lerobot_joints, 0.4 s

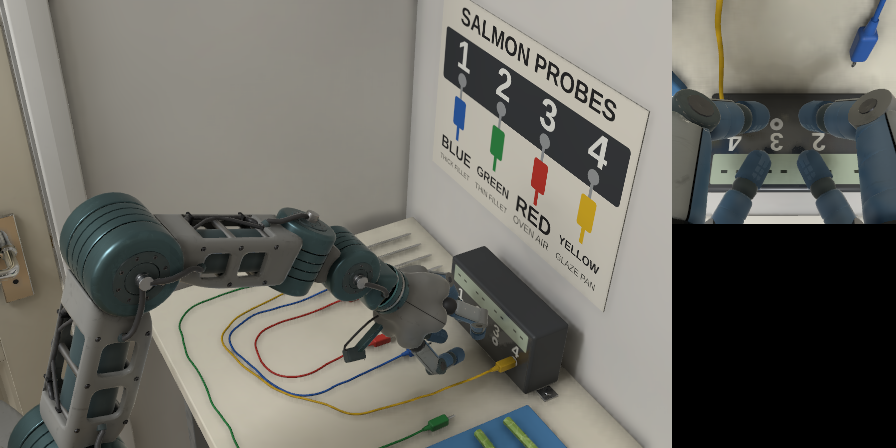R joints 47 -49 13 110 5 14 -41, 706 -127 957, 68 -5 -73, 57 66 49, 38, tips 0 -28 157, 29 0 157, 0 29 158, -29 0 157. Torso joints 515. Camera 69 -826 1826, 43 68 -59, 85 -53 0
{"j1.pos": 46.7, "j2.pos": -49.3, "j3.pos": 13.0, "j4.pos": 110.1, "j5.pos": 5.0, "j6.pos": 13.7, "j7.pos": -40.9, "grip.pos": 24, "thumb_x.pos": 0.0, "thumb_y.pos": -28.3, "thumb_z.pos": 157.3, "index_x.pos": 28.6, "index_y.pos": 0.0, "index_z.pos": 157.4, "middle_x.pos": 0.0, "middle_y.pos": 28.7, "middle_z.pos": 157.8, "ring_x.pos": -28.6, "ring_y.pos": 0.0, "ring_z.pos": 157.4, "t1.pos": 514.8}

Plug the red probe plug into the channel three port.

{"j1.pos": 41.2, "j2.pos": -57.1, "j3.pos": 3.7, "j4.pos": 121.8, "j5.pos": 15.3, "j6.pos": 12.4, "j7.pos": -32.3, "grip.pos": 16, "thumb_x.pos": 0.0, "thumb_y.pos": -22.7, "thumb_z.pos": 155.2, "index_x.pos": 20.2, "index_y.pos": 0.0, "index_z.pos": 153.8, "middle_x.pos": 0.0, "middle_y.pos": 18.7, "middle_z.pos": 153.9, "ring_x.pos": -20.2, "ring_y.pos": 0.0, "ring_z.pos": 153.9, "t1.pos": 514.8}
